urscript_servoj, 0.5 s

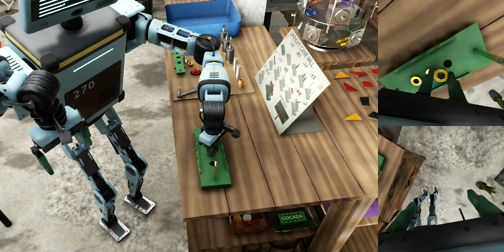R joints -1 136 33 110 132 -80 38, 408 -303 389, 0 0 -100, 0 -100 0, 110. L joints 97 26 -90 80 -100 83 55, 547 143 84, 0 1 -100, 2 -100 -1, 28. Torso joints 465. Base. Camera 999 -503 1012, -47 53 -71, 78 63 -4
servoj([-0.0206, 2.3712, 0.5688, 1.9214, 2.2972, -1.3978, 0.6581]) # right
rq_move(0) # right
servoj([1.6854, 0.4536, -1.5756, 1.3899, -1.7450, 1.4482, 0.9674]) # left
rq_move(189) # left
set_torso([0.465])
set_base([0.000, 0.000, 0.0000])

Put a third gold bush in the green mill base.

servoj([-0.0195, 2.3700, 0.5688, 1.9211, 2.2978, -1.3988, 0.6574]) # right
servoj([1.6655, 0.3953, -1.5837, 1.3138, -1.7618, 1.4159, 0.9138]) # left
rq_move(255) # left
set_base([0.000, 0.000, 0.0002])
